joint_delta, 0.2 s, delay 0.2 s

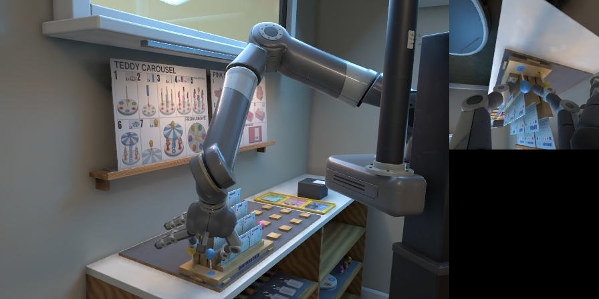R joints -52 61 48 112 124 -89 -61, 194 451 91, 52 -14 -84, 49 86 16, 33, tips 0 -29 176, 30 124 157, 0 27 177, -30 125 157. Torso joints 802. Base. Camera -671 697 478, 94 -30 -14, -30 -95 3

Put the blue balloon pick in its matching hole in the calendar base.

R480441540526583469518526t500487500i500500500m500514500r500499501 B500500500
